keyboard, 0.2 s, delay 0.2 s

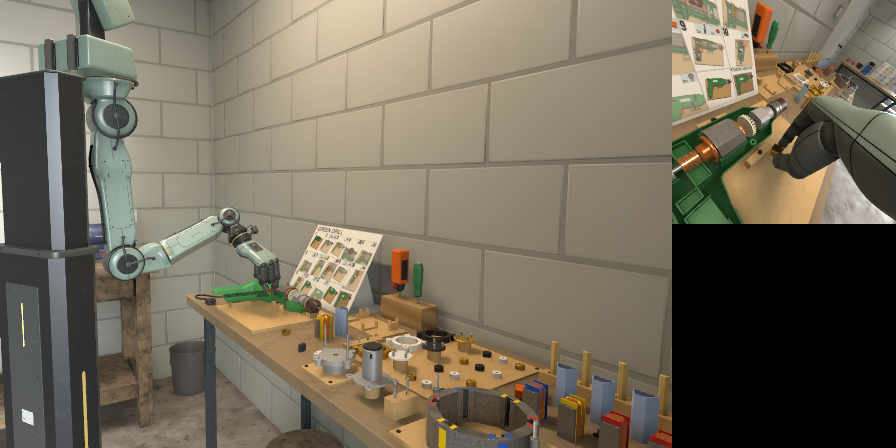R -216 343 1488, 13 99 11, 79 -4 -61, 2, tips 20 41 148, 21 72 150, 8 54 76, -13 51 68. Base. Camera 431, 0 9 100, 100 -1 0

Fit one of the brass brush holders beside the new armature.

> d5 r9 w15 q8 x2
